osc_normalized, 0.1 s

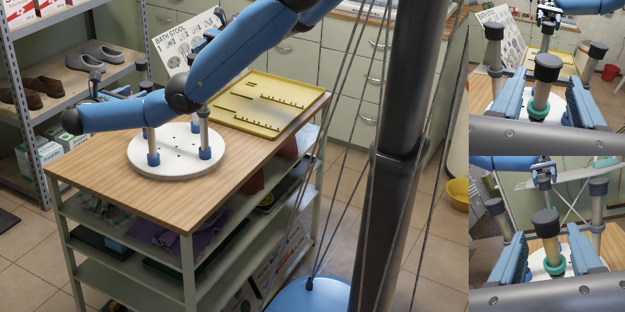R 595 -160 296, 0 99 -10, 100 0 0, 49. L 593 168 295, 0 -99 -10, -100 0 0, 50. Base. Camera -427 1213 1047, 46 -69 -56, -84 -55 -1

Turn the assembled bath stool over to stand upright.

[0.000, 0.000, -0.025, 0.000, 0.000, 0.000, -0.04, 0.000, 0.000, -0.025, 0.000, 0.000, 0.000, -0.06, 0.000, 0.000, 0.000]
